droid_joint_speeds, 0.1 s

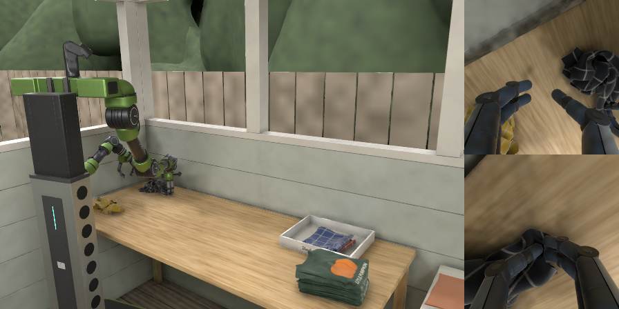R joints -12 29 58 25 -55 138, 670 -53 815, 0 -1 -100, -70 -71 0, 0, tips 0 -7 143, 12 10 144, -12 10 144. L joints 3 9 107 28 -83 135, 571 195 937, 8 2 -100, 70 -71 4, 30, tips 0 24 145, 12 -23 147, -12 -23 146. Torso joints 662. Base. Camera -1321 -1398 1659, 88 40 -25, 40 -91 -2

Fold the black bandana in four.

[0.00, -0.02, 0.10, -0.02, -0.07, 0.04, 1.00, 0.000, 0.000, 0.000, 0.000, 0.000, 0.000, 0.000, 0.000, 0.000, 0.00, -0.01, 0.01, 0.00, 0.00, 0.00, 0.76, 0.000, 0.000, 0.000, 0.000, 0.000, 0.000, 0.000, 0.000, 0.000, 0.001, 0.000, 0.000, 0.00]
